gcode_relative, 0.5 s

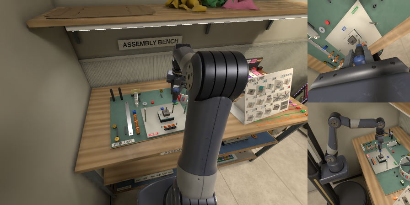R 517 -119 241, -1 1 -100, -41 -91 0, 31. Base. Camera 21 133 688, 69 -18 -70, -25 -97 0

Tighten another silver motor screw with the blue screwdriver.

G91 G1 X-20.9 Y23.9 Z0.4 A0.1 B-0.5 C41.4 S21.7
